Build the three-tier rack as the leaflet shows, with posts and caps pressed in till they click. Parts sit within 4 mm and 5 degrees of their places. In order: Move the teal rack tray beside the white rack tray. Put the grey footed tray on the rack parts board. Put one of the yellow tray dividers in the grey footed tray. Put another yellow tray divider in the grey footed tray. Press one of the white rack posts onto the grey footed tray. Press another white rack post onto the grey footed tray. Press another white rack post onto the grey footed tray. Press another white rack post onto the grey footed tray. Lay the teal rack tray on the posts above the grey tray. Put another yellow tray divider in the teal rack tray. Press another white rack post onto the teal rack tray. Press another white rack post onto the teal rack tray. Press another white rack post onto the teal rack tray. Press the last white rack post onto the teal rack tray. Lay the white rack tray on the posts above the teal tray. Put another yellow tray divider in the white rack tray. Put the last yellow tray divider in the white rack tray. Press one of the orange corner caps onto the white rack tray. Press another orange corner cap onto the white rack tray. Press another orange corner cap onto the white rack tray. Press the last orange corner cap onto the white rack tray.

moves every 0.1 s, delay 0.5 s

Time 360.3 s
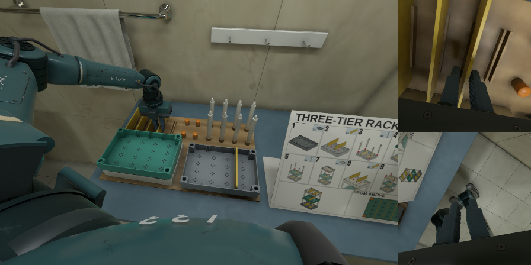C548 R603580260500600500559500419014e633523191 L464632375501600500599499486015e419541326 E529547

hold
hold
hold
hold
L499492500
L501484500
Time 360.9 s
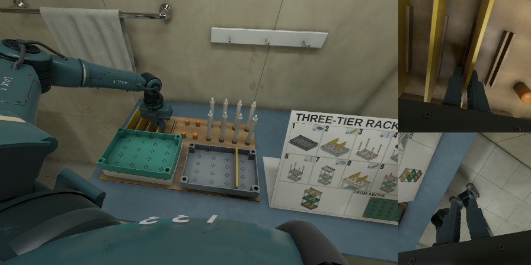C548 R603580260500600500559501419014e633523191 L464634375501600500599499486005e420542327 E529547

L507480503
L516476505
L527467504e514484507
L535458499e515481507
L536457484500501501500
L533463468
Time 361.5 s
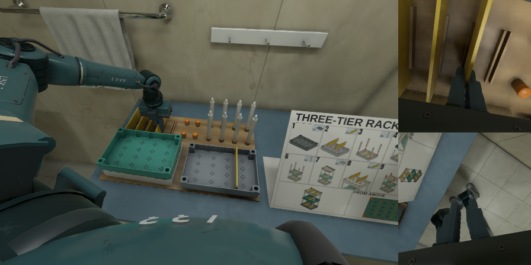C548 R603580260500600500559501419014e633523191 L464629375501600500599499486003e419540326 E529547

L529475455
L527487446500500500500
L526499443e505492501
L527507442e513495505
L528514445
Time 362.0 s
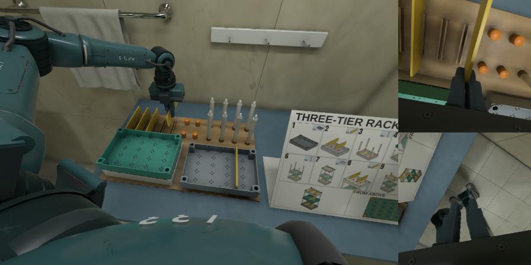C548 R603580260500600500559500419014e633523191 L479611374500600500599500486003e424532328 E529547

L527518450
L525518457
L522516466
L516515476500499500500
L511512485
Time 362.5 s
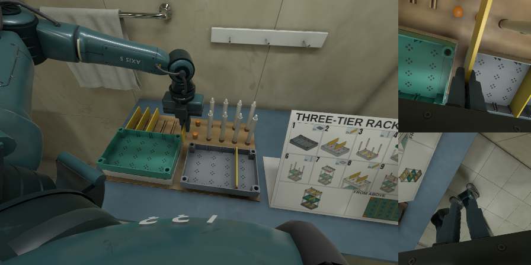C548 R603580260500600500559500419014e633523191 L495606345500600502599500486003e426527329 E529547

L506507492
hold
hold
hold
hold
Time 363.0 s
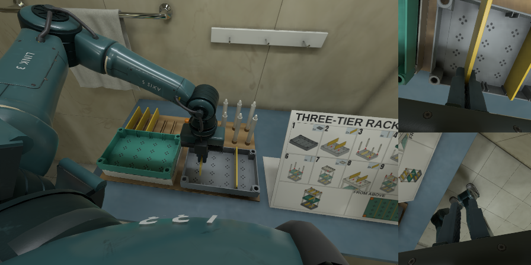C548 R603580260500600500559500419014e633523191 L508615324500600502599500486003e440531334 E529547

L500505501
L500511502500501501500e506502501
L500512501
L500510501500500500500
L500512500
L500514500
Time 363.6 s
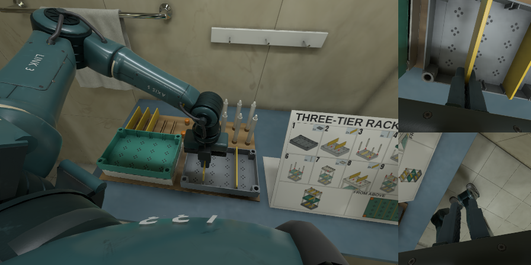C548 R603580260500600500559501419014e633523191 L510617322500600501599500487003e442532335 E529547

L501514500
L500513500
L500511500
L500508500
hold
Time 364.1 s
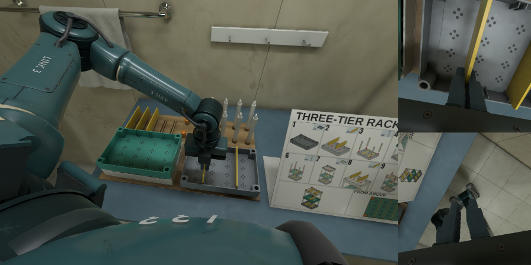C548 R603579260500600500559501419014e633522191 L510623323499600501599501486003e445534335 E529547

L500501500
hold
hold
L500500500500500500511
hold
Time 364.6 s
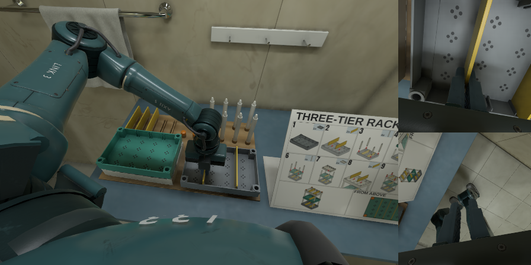C548 R603579260500600500559501419014e633522191 L510629323499600501599501486003e446537336 E529547

hold
hold
hold
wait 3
L500492500500500500520
L500482501500499500500
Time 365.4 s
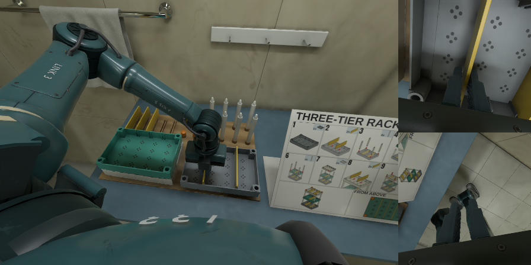C548 R603579260500600500559501419014e633522191 L510629323499600501599501486014e446537336 E529547

L500471503500497500500
L502464506500494500500
L510458516500487500500e500478497
L519457525500481500500e507479499
L531463530499477500500e521484501
L539472532499475500500
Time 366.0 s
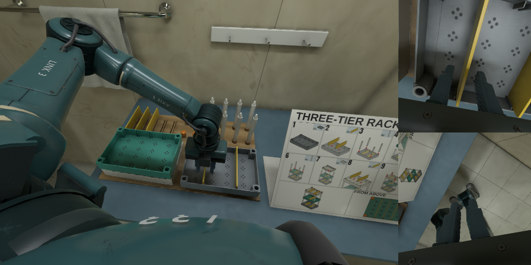C548 R603579260500600500559501419014e633522191 L510622324500600501599501488034e444534335 E529547

L544478532500474500500
L547482530500474500500
L548487529500476500500
L547492529501478500500
L542497526501483500500
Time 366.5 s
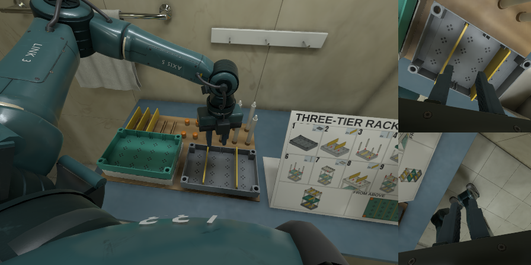C548 R603580259500600500559500419014e633523191 L523601337500600500597500525034e451525335 E529547

L534502522501489499500
L524507518501494499500
L514509513
L506506507
L501502503
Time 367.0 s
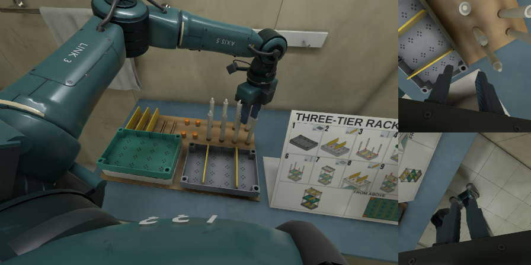C548 R603580260500600500559500419014e633523191 L548594353499600500577501564034e477526333 E529547

hold
hold
hold
hold
L497507503500500500492
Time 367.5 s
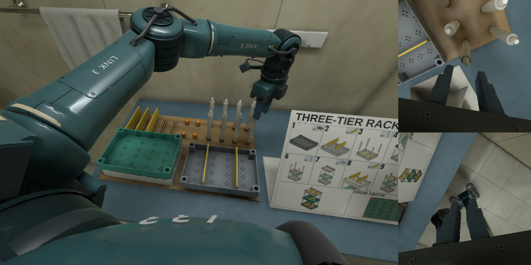C548 R603580260500600500559500419014e633523191 L555597359500600500574500568034e486530331 E529547

L494515506501500501500
L495523505
L498526502
L500525500
L500520500
L500512500
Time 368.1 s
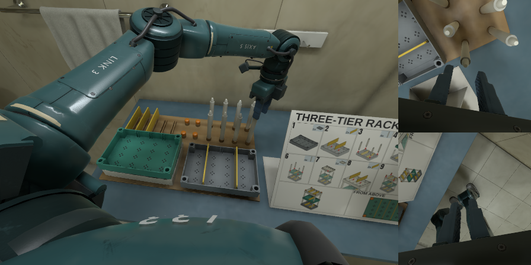C548 R603580260500600500559501419014e633523191 L554598360500600501574499567033e486531331 E529547

hold
hold
L500500500500500500474
hold
hold
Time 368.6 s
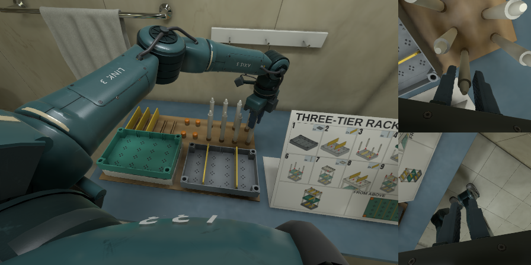C548 R603580260500600500559501419014e633523191 L553611361499600501574500567026e487538331 E529547

hold
hold
hold
L500491500e499493500
L501482500e500488500
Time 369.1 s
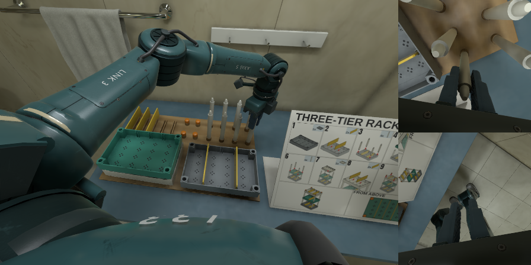C548 R603580260500600500559501419014e633523191 L553612361499600501574500567017e487538331 E529547

L504471498500502500500e502484499
L507465494500505500500e501480497
L507470484500507500500
L504481473500508500500
L497493467500508500500
L491501467499507500500
